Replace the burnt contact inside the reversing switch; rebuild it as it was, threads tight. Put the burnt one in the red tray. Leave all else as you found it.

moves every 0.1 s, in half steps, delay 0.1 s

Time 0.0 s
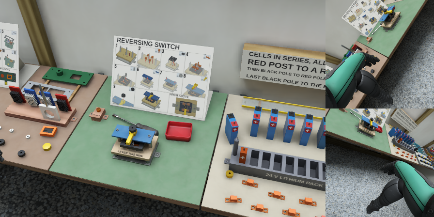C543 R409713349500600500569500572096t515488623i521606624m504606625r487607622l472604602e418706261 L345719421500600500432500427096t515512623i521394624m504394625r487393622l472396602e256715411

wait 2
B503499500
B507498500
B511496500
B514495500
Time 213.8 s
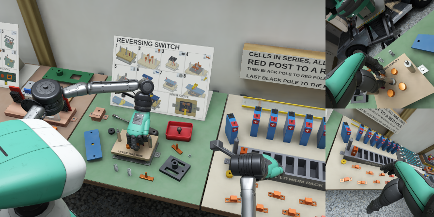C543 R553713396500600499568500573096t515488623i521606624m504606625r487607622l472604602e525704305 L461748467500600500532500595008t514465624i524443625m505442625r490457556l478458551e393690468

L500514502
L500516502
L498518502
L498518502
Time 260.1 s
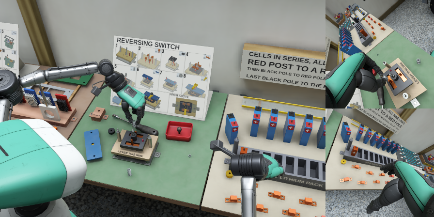C543 R553713396500600499568501573096t515488623i521606624m504606625r487607622l472604602e525704304 L460731478495600495409497540002t515466625i516442626m507455564r490458558l478460553e361680469

hold
hold
hold
L498500500
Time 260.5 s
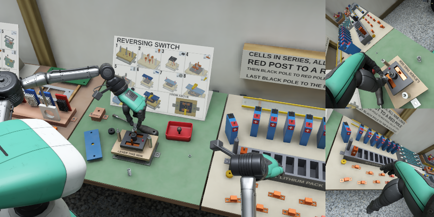C543 R553713396500600499568500573096t515488623i521606624m504606625r487607622l472604602e525704304 L460734479495600495408498540002t515466625i516442626m507455564r490458558l478460553e361681469

L496500499500500498500
L496502497503498494500
L498506498
L498508498
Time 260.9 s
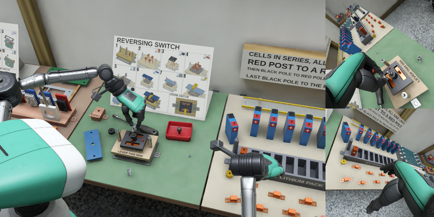C543 R553713396500600499568501573096t515488623i521606624m504606625r487607622l472604602e525704304 L460734479497600496408499540002t515466625i516442626m507455564r490458558l478460553e360682469

L500510500
L500512502
L500512500
L500496500
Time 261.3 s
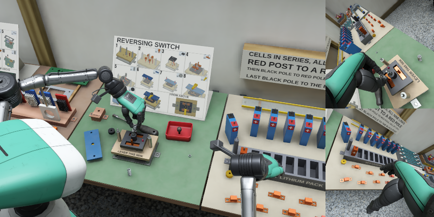C543 R553713396500600499568500573096t515488623i521606624m504606625r487607622l472604602e525704304 L460736478498600497408499539002t515466625i516442626m507455564r490458558l478460553e360683469

hold
hold
hold
hold
hold
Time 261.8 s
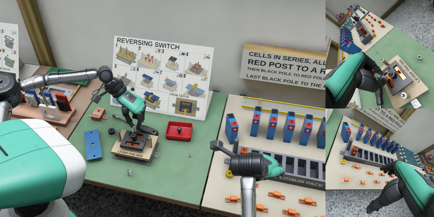C543 R553713396500600499568500573096t515488623i521606624m504606625r487607622l472604602e525704304 L460736478498600496408499539002t515466625i516442626m507455564r490458558l478460553e360683469

L500496500
L500492500
hold
hold
hold
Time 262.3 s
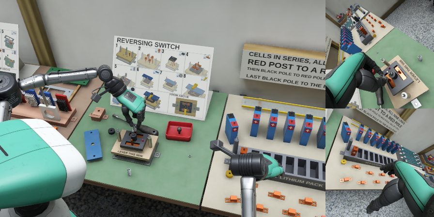C543 R553713396500600499568501573096t515488623i521606624m504606625r487607622l472604602e525704304 L460735479498600496408499539002t515466625i516442626m507455564r490458558l478460553e360682469

hold
L498500500498502498500
L496502499499502496500
L498506500499500496500
L500508500
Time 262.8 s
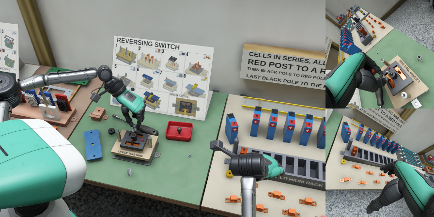C543 R553713396500600499568501573096t515488623i521606624m504606625r487607622l472604602e525704304 L460735479499600496408500540002t515466625i516442626m507455564r490458558l478460553e359683469

L500510498
L500510500
L498512500
L498510500
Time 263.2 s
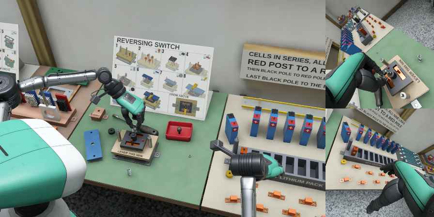C543 R553713396500600499568501573096t515488623i521606624m504606625r487607622l472604602e525704304 L460737478500600496408502540002t515466625i516442626m507455564r490458558l478460553e359684469

L498510500
L500510500
L500510500
L500510500
